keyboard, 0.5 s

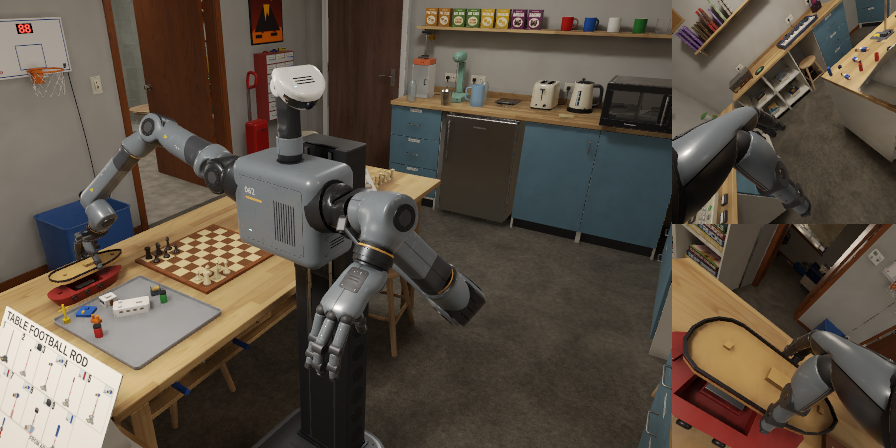R -839 836 1522, 0 100 0, -83 0 56, 87, tips 17 -7 124, 28 97 125, 6 97 125, -14 43 56. L 7 510 656, 0 100 0, 62 0 79, 96, tips 17 13 122, 29 -106 123, 6 -107 125, -18 -107 121. Base. Camera 914, 0 42 91, 100 0 0

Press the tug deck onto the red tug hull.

R> d9 f12 s39 k1 l1 x15 thumb 1 -1 0
